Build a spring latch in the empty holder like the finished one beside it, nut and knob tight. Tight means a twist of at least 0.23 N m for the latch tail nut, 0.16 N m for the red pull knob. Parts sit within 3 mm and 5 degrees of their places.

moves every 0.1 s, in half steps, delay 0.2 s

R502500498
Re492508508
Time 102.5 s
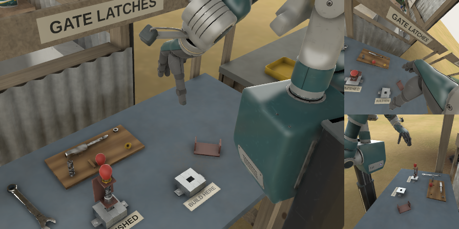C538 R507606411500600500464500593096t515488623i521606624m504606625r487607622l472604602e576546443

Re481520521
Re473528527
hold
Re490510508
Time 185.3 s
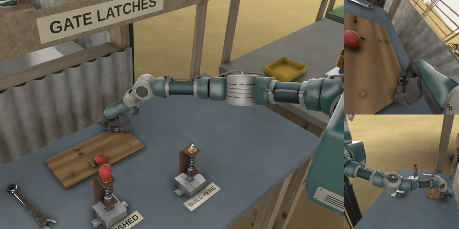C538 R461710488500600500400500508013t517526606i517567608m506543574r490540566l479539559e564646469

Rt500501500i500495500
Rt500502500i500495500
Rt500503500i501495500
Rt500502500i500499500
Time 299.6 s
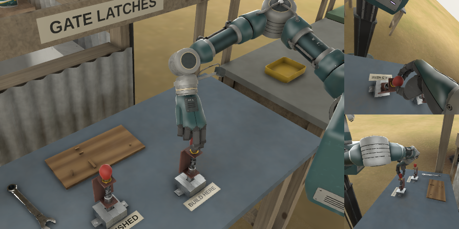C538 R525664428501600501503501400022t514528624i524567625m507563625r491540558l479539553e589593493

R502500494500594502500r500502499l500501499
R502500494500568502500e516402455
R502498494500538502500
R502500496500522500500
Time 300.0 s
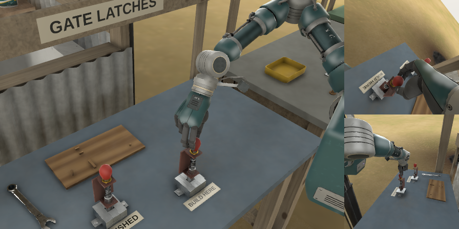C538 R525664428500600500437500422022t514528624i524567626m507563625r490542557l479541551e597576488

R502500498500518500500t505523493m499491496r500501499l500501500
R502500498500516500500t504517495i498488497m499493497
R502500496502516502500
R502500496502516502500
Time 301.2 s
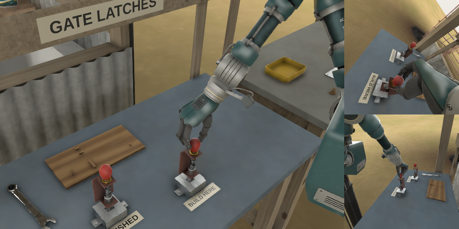C538 R526664428500600501410501455022t515528624i524568626m506563625r490543556l478542551e595559474

R498500500t504524492i498484495m500490496e501528526
R500500494500504500500e500510510
Rt503519494i498487496m500493497e502506504
Rt503517495i498488496m500494497
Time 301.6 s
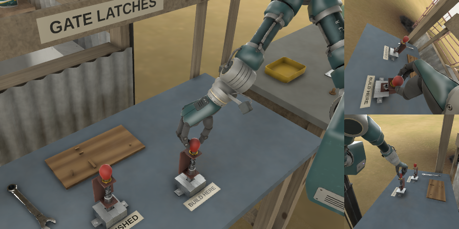C538 R525664428500600501404500474022t515528624i524568626m506562625r490543556l478542551e596567481

Rt504520494i498487496m499493497
Rt504518495
R502500498500522500500t504519494e495528520
R502500498500552500500
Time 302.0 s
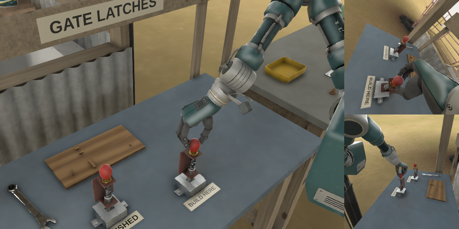C538 R525664428500600500403500474022t515528624i524568626m506563625r490543556l478542551e596567481

R502500498500568500500t504522493i498485496m500492497
R500500496500570500500t504524492i498484495m500491496
R500500494502548502500t505527490i498483494m500489495
R500500494502520502500
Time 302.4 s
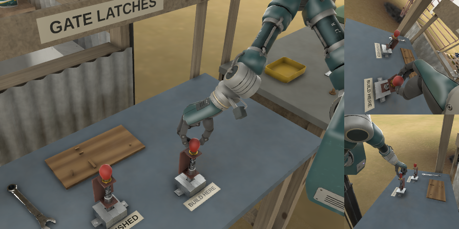C538 R526664428500600500401500511022t514528624i523567626m506563625r490543556l478542551e590571482

R502500498t509527490
R502500498
hold
R500500496500506500500
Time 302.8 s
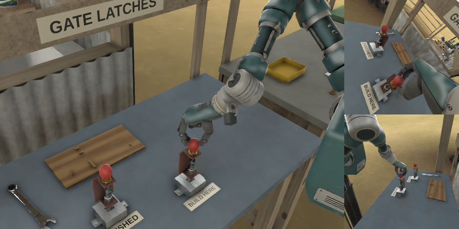C538 R525664428500600500403500525021t512529624i524567625m506563625r490543556l478542551e588571480

R500500496500518500500
R502500496500528500500t510526491i497482494
R502500496500532500500
R502500496500528500500
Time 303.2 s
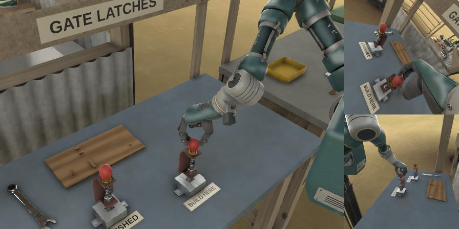C538 R525664428500600500406500533021t512529623i525567625m506563625r490543556l478542551e586571479

R500500496500516500500e487494485
Rt512526491
hold
hold
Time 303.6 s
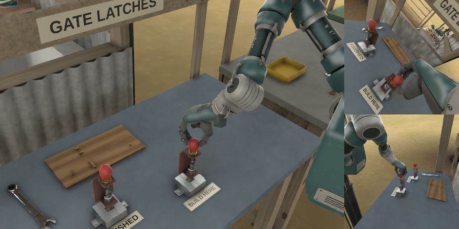C538 R526664428500600500412500547021t511529623i525567625m506563625r490543556l478542551e583570476

Rt508516496i497489497m500493498
Rt501503500i499498500m500499500
Rt500499500i500501500m500501500
Rt500499500i500502500m500501500
R502500496502502500500t501498500i500502500m500502500
R502498496t501498500i500502500m500502500
R502480496t502492500i500507500m500509500r500498502l500499502
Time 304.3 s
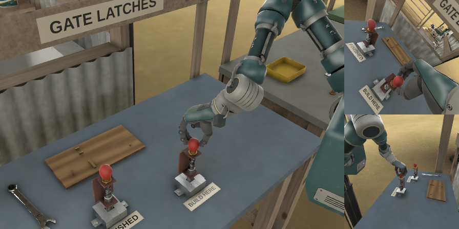C538 R525664428500600500412500547025t510527624i525569626m506565625r490543556l478542551e583570475

R502460498t503488500i499512499m500516499r500499504l500499503
R502440498t503489500m500515499r500497505l501498506
R500432498i499504500m500508500r500499506l500499503
R500440496m501501500l501498503e538472498
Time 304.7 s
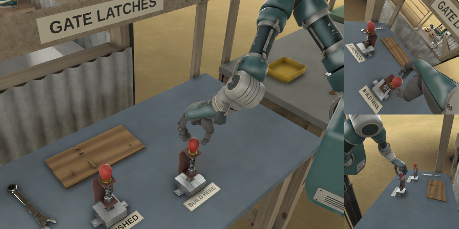C538 R526658428500600501412500548045t513518624i525579625m506577625r490542558l478541553e588566475

R500456496t501499500r500500504l501499503e528480499
R500476496l501499503e516490501
Rr500500502e506498502
Rl500500501
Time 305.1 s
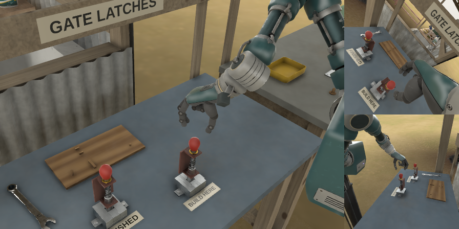C538 R526647428500600500412500548052t514513624i524580625m507581625r490540564l479539558e593562475

Rl500500501
hold
hold
hold
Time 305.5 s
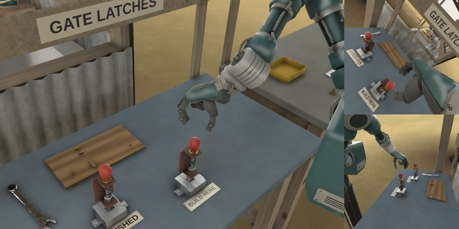C538 R526647428500600500412500548052t515513624i524580625m507581625r490540566l479539559e594562475

hold
hold
hold
hold
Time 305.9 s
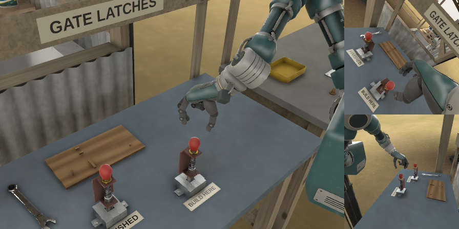C538 R526647428500600500412500548052t515513624i524580625m507581625r490540566l479539560e594562475

hold
hold
hold
hold
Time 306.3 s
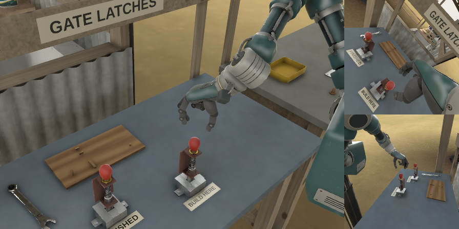C538 R526647428500600500412500548052t515513624i524580625m507581625r490540566l479539560e594562475

done
